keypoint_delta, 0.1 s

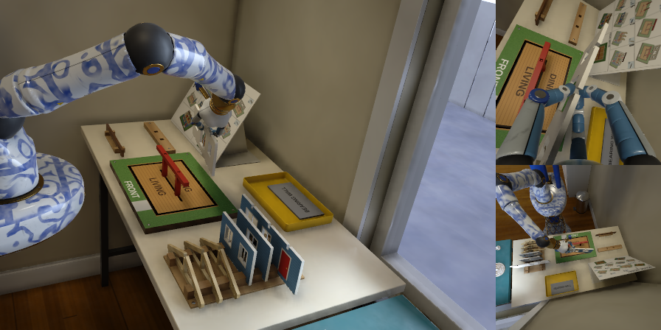R -50 564 1316, -22 72 66, 95 2 30, 3, tips 0 -14 147, 5 4 145, -7 4 144. Base. Camera 764, 6 46 89, 99 -13 0

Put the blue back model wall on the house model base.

R506518520471498485483499497t500525484i491481489m509484490 B500500500
